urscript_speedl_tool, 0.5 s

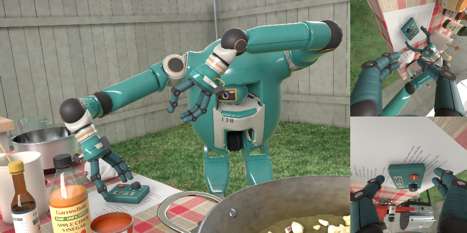R -194 367 907, 43 89 -15, 31 1 95, 104, tips 0 -61 145, 12 61 147, -12 60 147. L -4 184 936, -67 74 4, -65 -57 -50, 36, tips 0 27 146, 12 -25 147, -12 -26 147. Camera 401, -2 20 98, 100 9 0

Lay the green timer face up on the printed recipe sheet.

speedl(in_tool([-0.095, 0.046, -0.134, 0.00, 0.00, 0.00]), a=5) # right
rq_move(44) # right
set_thumb([0.000, 0.000, 0.000]) # right
set_index([0.000, 0.000, 0.000]) # right
set_middle([0.000, 0.000, 0.000]) # right
speedl(in_tool([0.000, 0.000, 0.000, 0.00, 0.00, 0.00]), a=5) # left
rq_move(183) # left
set_thumb([0.000, 0.000, 0.000]) # left
set_index([0.000, 0.000, 0.000]) # left
set_middle([0.000, 0.000, 0.000]) # left
